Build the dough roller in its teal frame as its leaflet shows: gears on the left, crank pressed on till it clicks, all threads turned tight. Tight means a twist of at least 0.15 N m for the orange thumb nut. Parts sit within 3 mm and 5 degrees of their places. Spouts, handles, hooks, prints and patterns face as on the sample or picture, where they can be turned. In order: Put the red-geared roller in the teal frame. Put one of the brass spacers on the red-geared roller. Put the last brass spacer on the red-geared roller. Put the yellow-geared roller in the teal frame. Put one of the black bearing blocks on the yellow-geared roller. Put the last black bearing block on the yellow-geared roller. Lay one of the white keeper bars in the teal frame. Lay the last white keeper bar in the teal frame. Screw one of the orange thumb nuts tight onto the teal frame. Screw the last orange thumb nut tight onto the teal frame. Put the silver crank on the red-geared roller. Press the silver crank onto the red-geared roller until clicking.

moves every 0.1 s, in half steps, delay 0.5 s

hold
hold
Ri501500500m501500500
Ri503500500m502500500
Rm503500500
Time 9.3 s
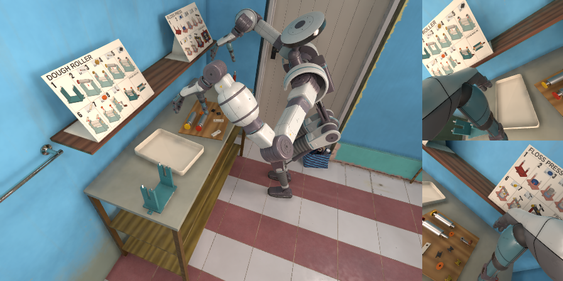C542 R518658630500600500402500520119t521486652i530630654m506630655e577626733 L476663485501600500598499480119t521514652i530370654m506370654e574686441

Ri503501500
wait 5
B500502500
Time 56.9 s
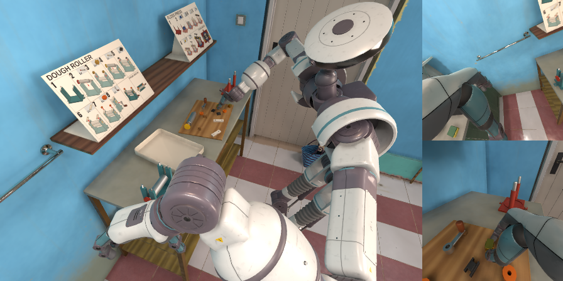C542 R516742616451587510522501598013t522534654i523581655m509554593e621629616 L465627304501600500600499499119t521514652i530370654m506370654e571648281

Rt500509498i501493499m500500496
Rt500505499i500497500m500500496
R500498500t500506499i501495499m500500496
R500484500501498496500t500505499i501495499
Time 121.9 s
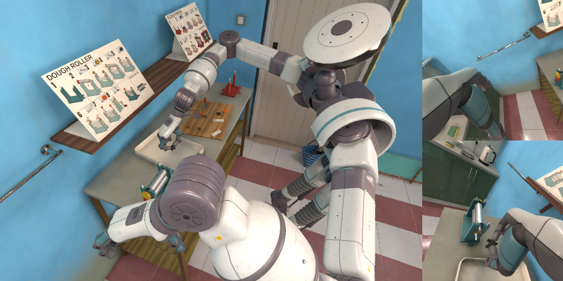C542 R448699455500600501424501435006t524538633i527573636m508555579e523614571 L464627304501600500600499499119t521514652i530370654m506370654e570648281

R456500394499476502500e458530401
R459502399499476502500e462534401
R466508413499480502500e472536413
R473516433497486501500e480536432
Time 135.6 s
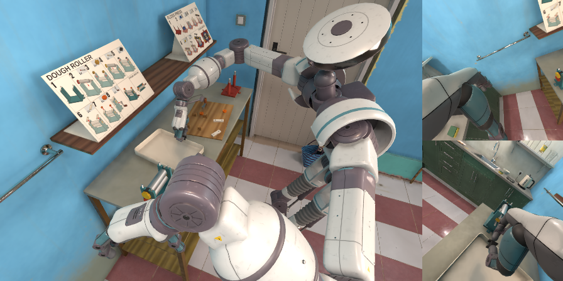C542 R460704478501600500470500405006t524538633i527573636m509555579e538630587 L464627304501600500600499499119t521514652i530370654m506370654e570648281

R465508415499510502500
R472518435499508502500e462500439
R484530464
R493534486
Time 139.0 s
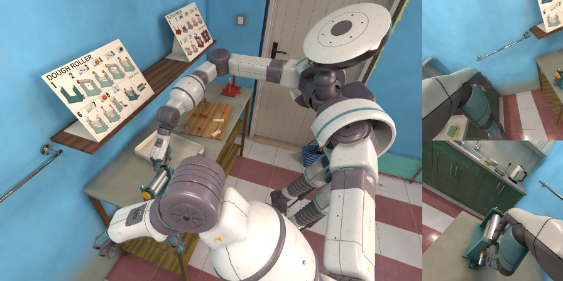C542 R442713436500600500455500411006t524538633i527574636m509555579e511632553 L464627304501600500600499499119t521514652i530370654m506370654e570648281

Rt500499500m500500507
R500496500i499503500m500500508
R500480500t500497500i499505500m500500507
R501460503
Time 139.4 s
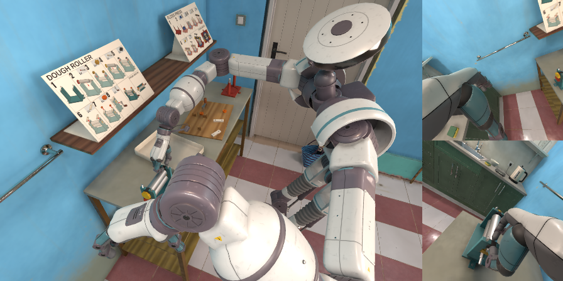C542 R442713436500600500456500410010t524535633i527576636m509555579e511632553 L464627304501600500600499499119t521514652i530370654m506370654e570648281

R505448509
R511450522500498500500m500500501e513472522
R520468551500496500500e527480545
R532486582500494500500e545494570
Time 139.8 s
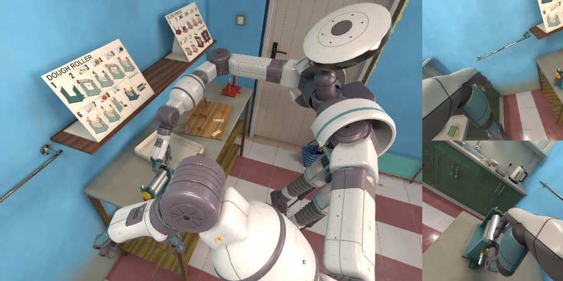C542 R442712436500600500456500410016t524533633i526583635m509554589e511632553 L464627304501600500600499499119t521514652i530370654m506370654e570648281

R542502599500492500500e556508581
R546506605498492499500e565510584
R551516604499492497500e570514582
R551520603501492498500e571514576
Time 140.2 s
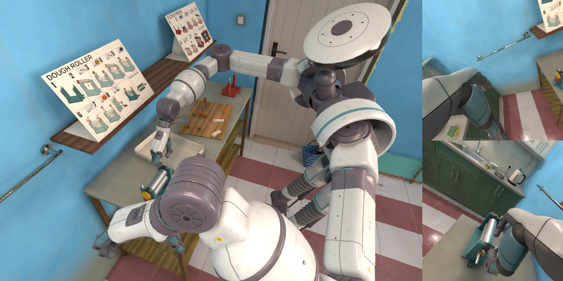C542 R443702439500600499457499410021t524530633i525587635m509555593e512627556 L464627304501600500600499499119t521514652i530370654m506370654e570648281

R552524601500492500500e576516574
R552526601500492500500e576516567
R550522600501492498500e580514564
R552522601499492497500e580512558
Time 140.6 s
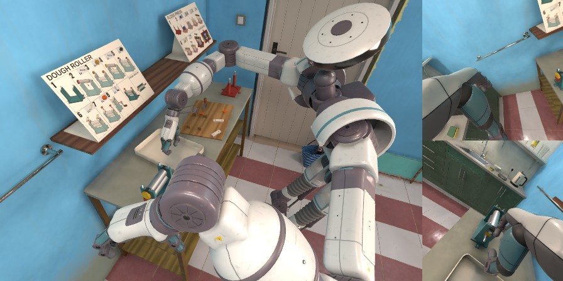C542 R452703460499600499461499408021t524529633i525587635m509555593e524627572 L464627304501600500600499499119t521514652i530370654m506370654e570648281

R552526601499492497500e583512555
R552524601501490498500e582510548
R552524601501490498500e582506544
R552524601500492500500e583506540
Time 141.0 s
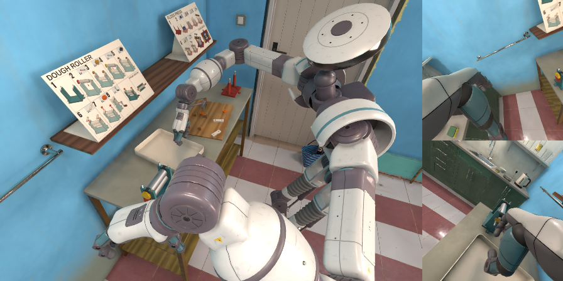C542 R463707481499600499467498406021t524529633i525587635m509555593e540630589 L464627304501600500600499499119t521514652i530370654m506370654e570648281

R552526601500492500500e586502539
R552524601501492498500e582498533
R550522600501492498500
R550524600499492497500
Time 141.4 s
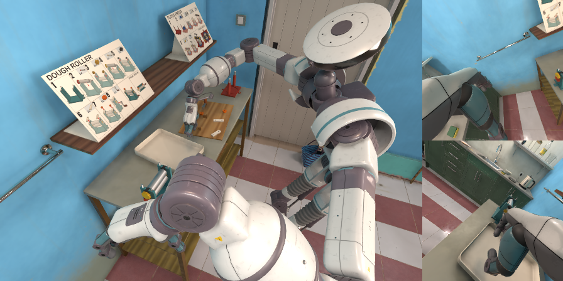C542 R474712502499600498473498404021t524529633i525587635m509555593e557633601 L464627304501600500600499499119t521514652i530370654m506370654e570648281

R552526601499492497500
R552524601500492500500
R550524600500492500500
R553524599501492498500
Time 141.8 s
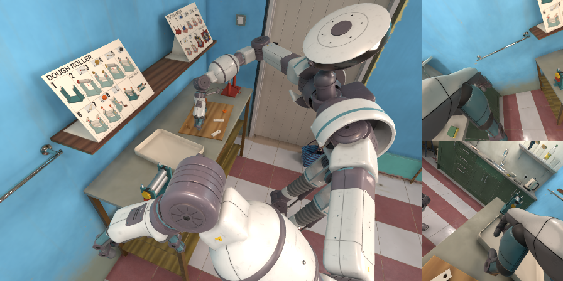C542 R485717523499600498478497402021t524529633i525587635m509555593e576633609 L464627304501600500600499499119t521514652i530370654m506370654e570649281

R551522598501492498500
R549524597501492498500
R544536589501492498500
R537546573
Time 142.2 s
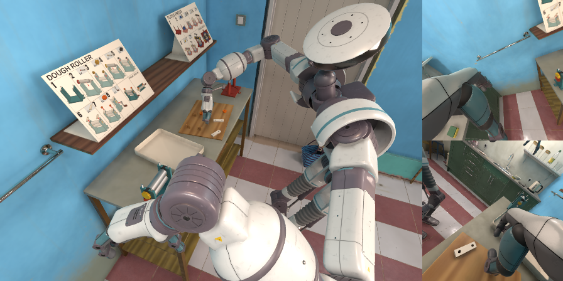C542 R496722544499600497484496401021t524529633i525587635m509555593e592633613 L464627304501600500600499499119t521514652i530370654m506370654e570648281

R526556549501496498500
R513558527
R504554510
R501542503
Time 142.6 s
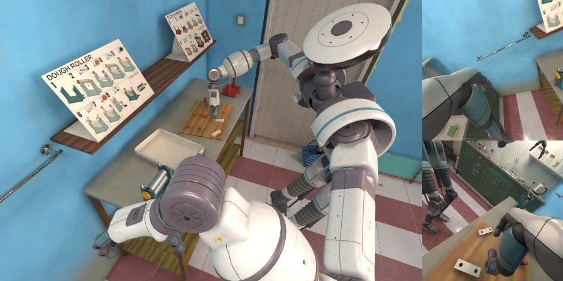C542 R507727565500600496490496401021t524529633i525587635m509555593e604631615 L464627304501600500600499499119t521514652i530370654m506370654e570648281

R500522500
hold
hold
R500500500
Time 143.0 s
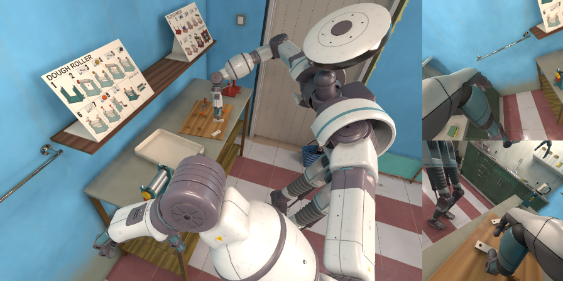C542 R512739574500600496493496400021t524529633i525587635m509555593e606632616 L464627304501600500600499499119t521514652i530370654m506370654e570648281

R500502500t500502500i500498500
R500508500t501505500i501495500
R500514500501500503500
R498520499i500495500
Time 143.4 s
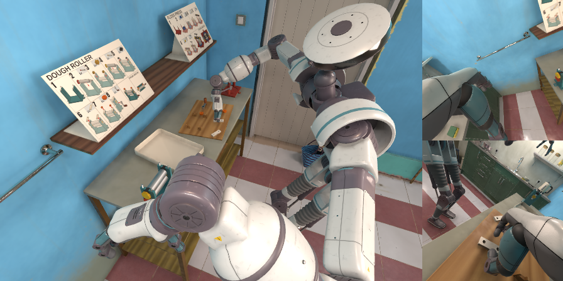C542 R512743575500600496493496400021t524529633i525587635m509555593e604633615 L464627304501600500600499499119t521514652i530370654m506370654e570648281

R498520499t500502500i501495500
R500514500i501495500
R500508500t500502500i501495500
R500504500t499503500i500495500
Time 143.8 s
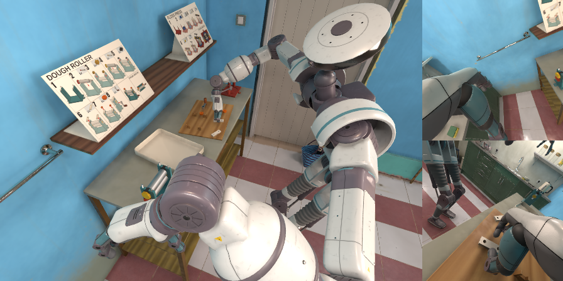C542 R512744575500600496493496400017t524532633i525584635m509555593e604634615 L464627304501600500600499499119t521514652i530370654m506370654e570648281

Ri500495500
Rt500499500i500499500
Rt501502498i501497498m500500499
Rt501505498i501495497m500499496
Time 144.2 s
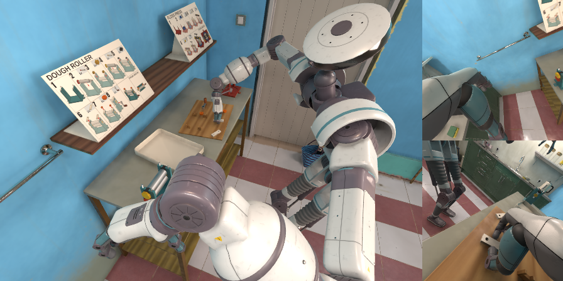C542 R512747575499600497493497400011t525535633i527578635m509555593e602634615 L464627304501600500600499499119t521514652i530370654m506370654e570648281

Rt501508497i501493496
Rm500500496
Rt500508497i501492497m500500496
Rm500500496
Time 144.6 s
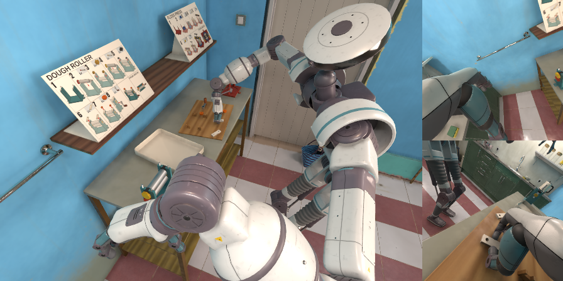C542 R512747574499600497493497400009t524536634i527575636m509555593e602635615 L464627304501600500600499499119t521514652i530370654m506370654e570648281

Rt501508498m500500496
Rm500500496
hold
Rm500500496
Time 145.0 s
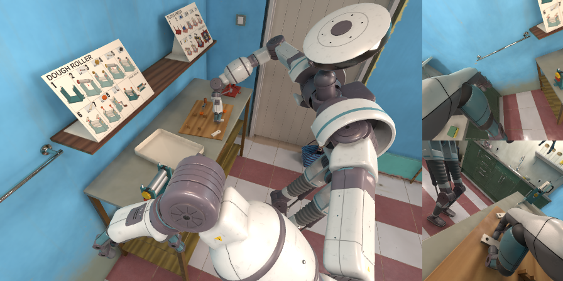C542 R512748575499600497493497400007t524537632i527575635m509554588e602635615 L464627304501600500600499499119t521514652i530370654m506370654e570648281

R500496500
R500480500
R498460499m500501498
R497442492
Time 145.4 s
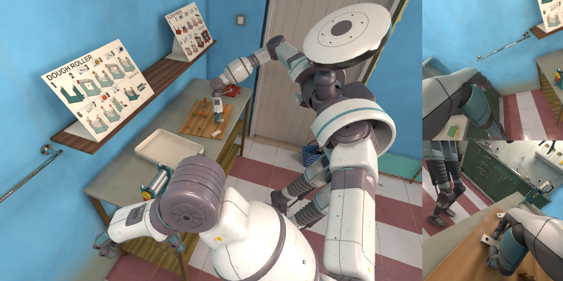C542 R512748575499600497493497400006t524538633i527575635m509554583e602635615 L464627304501600500600499499119t521514652i530370654m506370654e570648281

R492434482500502500500
R479438461500504500500
R467448437499504497500
R456460417499504497500e462502498
